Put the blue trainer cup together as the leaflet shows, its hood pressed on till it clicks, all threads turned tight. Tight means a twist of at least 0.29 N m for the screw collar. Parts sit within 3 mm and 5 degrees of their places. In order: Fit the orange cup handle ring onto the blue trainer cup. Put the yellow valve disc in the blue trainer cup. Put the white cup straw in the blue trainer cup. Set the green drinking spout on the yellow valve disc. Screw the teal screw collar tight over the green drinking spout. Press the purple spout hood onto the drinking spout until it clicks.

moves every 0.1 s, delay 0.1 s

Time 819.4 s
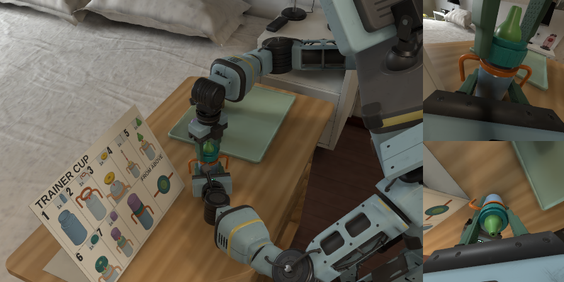C540 R502724499500600500583500555057e554672556 L502740504488519597599500512059e553713390

R500502500500555500500e501505500
R500502500500555500500
R500502500500552500500
R500502500500534500500
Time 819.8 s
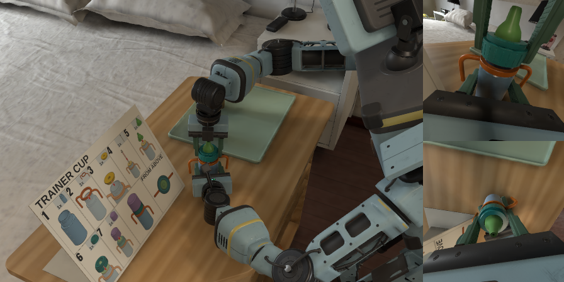C540 R502724499500600500598500479057e554675555 L502740504488519597599500512059e553713390

hold
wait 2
R500502500500501500511
hold
hold
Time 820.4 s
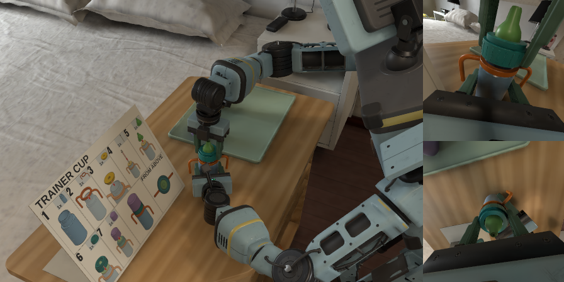C540 R502724499500600500591500459057e554675555 L502740504488519597599500512059e553713390

hold
hold
hold
R500500499500488500500e499495500
